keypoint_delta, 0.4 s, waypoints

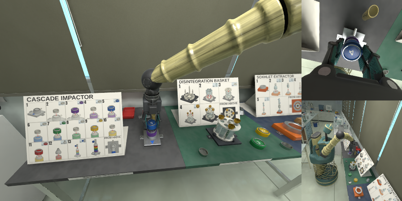R 5 362 390, 0 100 0, 100 0 9, 53. Base. Camera 472, 0 51 86, 100 0 0

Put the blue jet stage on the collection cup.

R500521500508500501493500500 B500500500
